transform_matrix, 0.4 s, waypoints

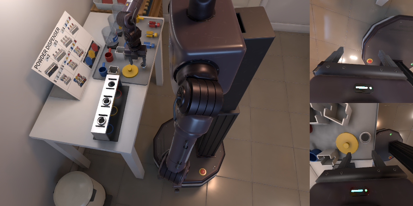R 299 -294 854, -1 0 -100, -99 15 1, 63. L 116 274 472, 0 0 -100, 0 -100 0, 110. Base. Camera 168 521 1807, 4 -50 -87, -100 2 -6
right matrix: -0.150 -0.989 -0.005 0.299 -0.989 0.150 0.003 -0.294 -0.002 0.005 -1.000 0.854; gripper: 0.063
left matrix: 1.000 0.000 -0.001 0.116 0.000 -1.000 0.001 0.274 -0.001 -0.001 -1.000 0.472; gripper: 0.110
base: 0.000 0.000 0.000

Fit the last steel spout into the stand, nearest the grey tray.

right matrix: -0.151 -0.989 -0.004 0.276 -0.989 0.151 0.001 -0.332 0.000 0.004 -1.000 0.833
left matrix: 1.000 0.000 -0.002 0.116 0.000 -1.000 0.001 0.273 -0.002 -0.001 -1.000 0.472
